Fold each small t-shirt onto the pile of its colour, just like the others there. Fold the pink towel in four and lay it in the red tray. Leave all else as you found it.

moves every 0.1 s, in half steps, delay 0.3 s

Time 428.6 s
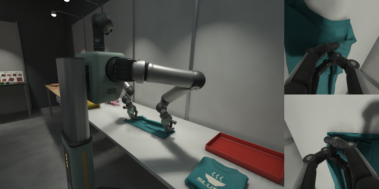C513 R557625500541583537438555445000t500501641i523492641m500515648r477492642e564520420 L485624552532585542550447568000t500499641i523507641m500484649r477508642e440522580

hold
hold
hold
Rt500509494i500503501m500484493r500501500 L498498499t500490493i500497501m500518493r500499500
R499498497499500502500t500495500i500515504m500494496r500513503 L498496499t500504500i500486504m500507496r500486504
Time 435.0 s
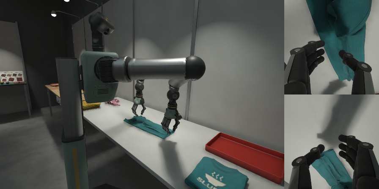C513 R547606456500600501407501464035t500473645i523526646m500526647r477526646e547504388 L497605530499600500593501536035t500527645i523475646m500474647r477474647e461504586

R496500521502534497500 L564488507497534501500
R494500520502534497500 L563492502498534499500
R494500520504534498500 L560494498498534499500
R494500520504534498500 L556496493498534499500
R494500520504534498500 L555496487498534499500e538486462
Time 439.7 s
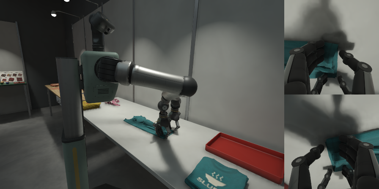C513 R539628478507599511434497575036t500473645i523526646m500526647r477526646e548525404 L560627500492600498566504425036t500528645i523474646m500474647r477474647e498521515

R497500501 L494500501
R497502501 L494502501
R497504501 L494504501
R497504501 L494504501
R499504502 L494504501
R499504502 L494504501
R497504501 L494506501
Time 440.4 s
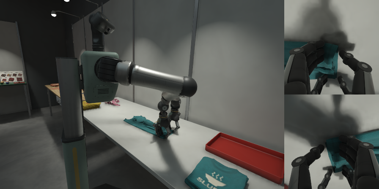C513 R539629478507599511434497575036t500473645i523526646m500526647r477526646e548526404 L560629500492600498566504425036t500528645i523474646m500474646r477474647e498522515

R497504501
R499504502 L496504500
R499504502 L496504500m500498501
R497504501500500500500
hold
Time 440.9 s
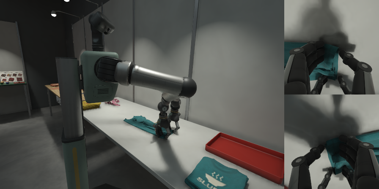C513 R539630478507599511434497575035t500473645i523526646m500526647r477526646e547526404 L560629500492600498566504425035t500528645i523474646m500475646r477474647e498523514

Ri500501501 Lm500498502
hold
Rt500501500m500500501r500499500 Lt500499500i500501500r500501500
Rt500505500i500497500m500496500r500496500 Lt500496500i500504500m500503500r500505500
Ri500496500m500495500 Lt500495500i500505500m500505500
Rt500505500i500496500m500495500r500496500 Lt500495500i500505500r500505500
Rt500505500i500496500m500495500r500496500 Lt500495500i500505500m500504500r500505500
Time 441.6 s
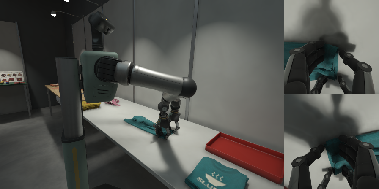C513 R539630478507599511433496575033t500474645i523525646m500525647r477525646e547527404 L560629500492600498566504425033t500527645i523475646m500476646r477475647e498523514

Rt500505500i500496500m500495500r500496500 Lt500495500i500505500m500504501r500505500
Rt500505500i500496501m500495500r500496500 Lt500495500i500505500r500505500
R498504499t500505500m500495500r500496500 Lt500495500i500505500m500504501r500505500
Rt500505500i500496500m500495500r500496500 Lt500495500i500505500m500504500r500505500
Rt500505500i500495500m500495500r500496500 Lt500495500i500505500m500504500r500505500
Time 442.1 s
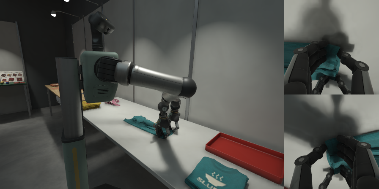C513 R539630478507599511433496575021t500481645i523519646m500519646r477519646e547527404 L560629500492600498566504425021t500520645i523483647m500481646r477482647e498523514

R499506497t500505500m500495500r500496500 Lt500495500i500505500m500504501r500505500
Rt500505500i500496500m500495500r500496500 Lt500495500i500505500r500506500
Rt500506500i500496501m500495500r500496500 Lt500495500i500505500m500503501r500506500
Rt500506500m500495500r500495500 Lt500495500i500505500m500504501r500506500
R499504497t500507499i500496500m500499500r500495500 Lt500494500i500505500m500505500r500506499
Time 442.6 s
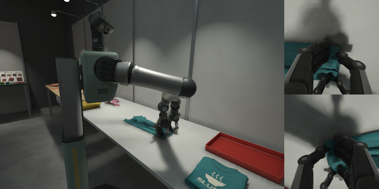C513 R539630478507599512433496575010t500486645i523514646m500514647r477513646e547527404 L560629500492600498566504425009t500513645i523490647m500487646r477488647e498523514

Rt500507499i500495500r500495500 Lt500494500i500505500m500505500r500507499
Rt500507499i500495500r500495500 Lt500494500i500505500m500505501r500506500
Rt500503499r500494500 Lt500493499i500505500m500499500r500505500
Rt500502499i500495500r500494499 L496504500t500494497i500502499m500502499r500502499
Ri500495500r500493499 Lt500485493i500507497m500508497r500507497
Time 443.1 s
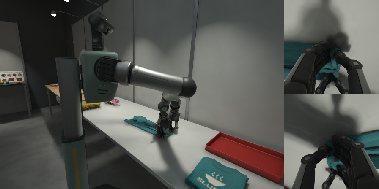C513 R540630478507599511434496575004t500491646i523508646m500513647r477509647e547526404 L560629500492600498566504425001t500509646i523497647m500490647r477495647e498523514

Ri500495500r500493499 Lt500478488i500510495m500514496r500510495
Ri500495500 Lt500475485i500511494m500516494r500511494
Rt500510496i500497499m500496499r500495498 Lt500477486i500507496
Rt500518491i500493496m500491497r500491495 L494504501r500504498
Rt500525486i500489494m500487495r500487493
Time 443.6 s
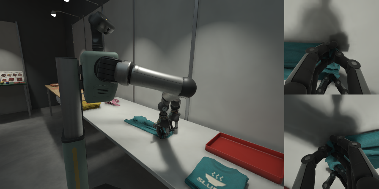C513 R539630478507599511434496575005t500491646i523504647m500513647r477504648e547526404 L560629500492600498566504425000t500504645i523507643m500488647r477505643e498523514

R497504498t500524486
hold
Ri500498499
hold
hold
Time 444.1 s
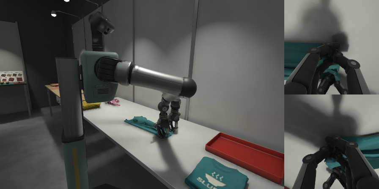C513 R540630478507599511433496575000t500497644i523493641m500515647r477500645e547526404 L560629500492600498566504425000t500502644i523510641m500487647r477507642e498523514

hold
R496506500 L494506501
hold
L494504501
L493504503
hold
R497504498
Lt500481488
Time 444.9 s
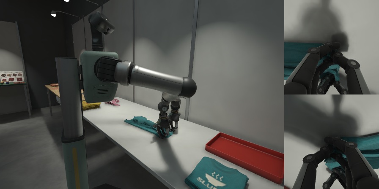C513 R540630478507599512433496575000t500497644i523493641m500515647r477499645e547527404 L560629500492600498566504425000t500502644i523510641m500487647r477507642e498523514

hold
hold
R496506500
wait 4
R496500500 L493498503
R494492501 L492492505
R493482503498500499500 L491484506498500499500
R491474504497500498500t500517490i500501501m500485495r500493497 L491474506
R491468504498500496500t500510494i500504502m500487496r500497499 L491468506497498498500e500486531
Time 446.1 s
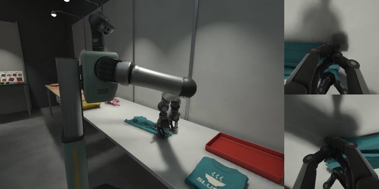C513 R539629478507599511433496575000t500498644i523493641m500515647r477498645e548526404 L559628500492600498566504425000t500501644i523510641m500486648r477507642e498522516

R491468504t500506497i500506503m500489497r500501500 L490470508e498490529
R492468505498500499500r500500499 L492470509498500499500e498486525
R492470505497500498500 L492472505498500499500e497484520
R495476504i500501500 L492476505498500499500
R495482504r500499500 L492482505
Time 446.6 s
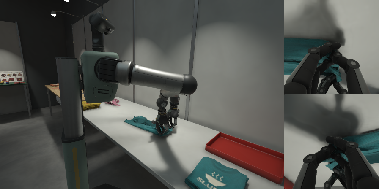C513 R538621479509599510433499574000t500499643i523498644m500516648r477498644e548523406 L558621502494600496567501426000t500501643i523510641m500486648r477508642e498516525

L494490501
hold
hold
hold
hold
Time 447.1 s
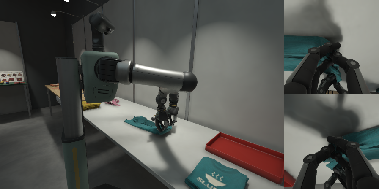C513 R537618480510599509433500574000t500498643i523498644m500516648r477498645e549520407 L558618502494600495567501426000t500500643i523510641m500486648r477508642e498513528

hold
L496500502
R496500502
L497500501
hold
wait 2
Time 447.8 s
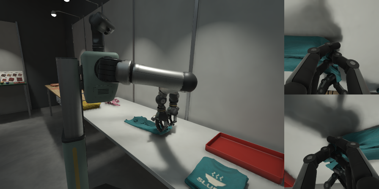C513 R537618480510599509433500574000t500498643i523498644m500516648r477498645e549521408 L558618502494600495567501426000t500500643i523510641m500486648r477508642e498514528

R493486503e502484508 L492488505499500497500
R487474509499500497500e504472517 L487476509
R482464517e504464524 L483462515
R477456521e504454528 L478456519
R475454522e502446534 L475454522
R473456524500502500500e498454537 L472456525
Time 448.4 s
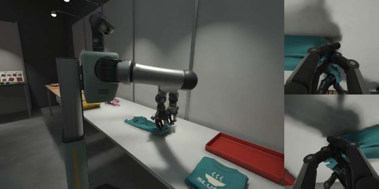C513 R536615481511599509433500574000t500498643i523498644m500516648r477498645e549515411 L557615503495600495567500425000t500500643i523510641m500486648r477508642e497510533

R472460525e494458539 L472458525
R470462529e492454542 L471462527
R469464530e492464540 L466464531500502500500
R467464534e490476543 L467464534
R464472534e485474550 L463472533500500500500
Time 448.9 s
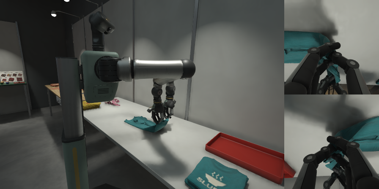C513 R529604488511599509434500575000t500498643i523498644m500516648r477498645e548502421 L551604509495600495567499426000t500500643i523510641m500486648r477508642e493501546

R463476536e482464552 L463476536
R463482536499500497500e479472556 L462484538498500499500
R462486538498500496500e478484557 L461488537
R459490538e475482560 L459490538497500498500
R459492538498500499500e469476561 L458492540
